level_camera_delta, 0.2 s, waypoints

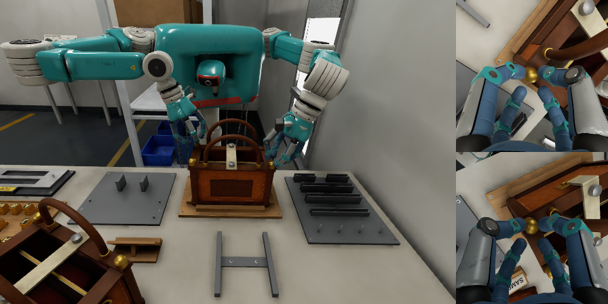R -92 300 557, 36 93 0, 38 -15 -91, 23, tips 0 -18 123, 19 0 123, 0 18 123, -18 0 123. L 132 301 459, -36 93 0, -93 -35 3, 23, tips 0 18 123, 19 0 123, 0 -18 123, -19 0 123. Base. Camera 1306, 1 53 85, 100 -3 0

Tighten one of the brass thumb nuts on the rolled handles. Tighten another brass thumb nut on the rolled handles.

R500500501487463501501t500500500i500500500m500500500r499500500 L500499500518454500501t500500500i500500500m500500500r500500500 B500500500
